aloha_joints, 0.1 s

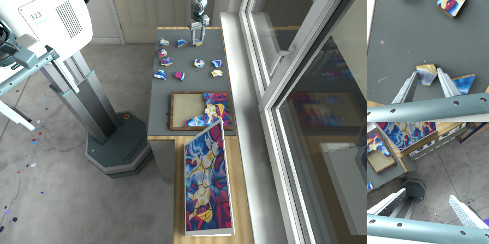R joints 130 50 -99 117 -57 98 -112, 458 -250 561, 0 0 -100, 0 -100 0, 128. L joints 62 92 -113 88 -86 38 -34, 288 725 28, 0 0 -100, -46 -89 0, 57. Torso joints 935. Base. Camera 905 -302 1004, -29 40 -87, 81 58 0
[1.081, 1.604, -1.980, 1.533, -1.498, 0.671, -0.588, 0.44, 2.271, 0.874, -1.731, 2.050, -1.000, 1.705, -1.963, 1.00, 0.935, 0.000, 0.000, 0.000]

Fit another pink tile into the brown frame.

[1.103, 1.633, -1.941, 1.591, -1.550, 0.732, -0.567, 0.37, 2.272, 0.875, -1.731, 2.051, -0.999, 1.705, -1.963, 1.00, 0.935, 0.000, 0.000, 0.000]
